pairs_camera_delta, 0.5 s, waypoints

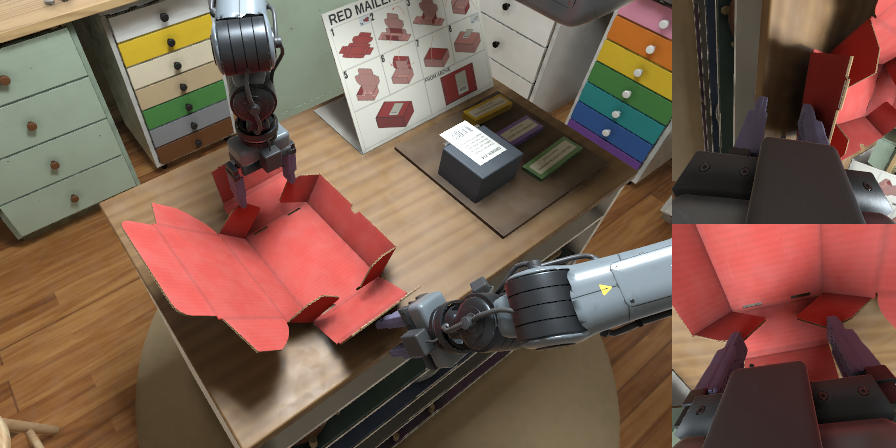R -130 -69 943, -1 63 77, -80 46 -39, 94. L 90 174 797, -49 26 83, -46 -89 1, 38. Base. Camera 787, 0 -63 -78

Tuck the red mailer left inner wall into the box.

R: position x=+7 y=+3 z=+12 rotation rx=+0.3 ry=+0.3 rz=-0.1 grip=+1 | L: position x=-5 y=-4 z=+4
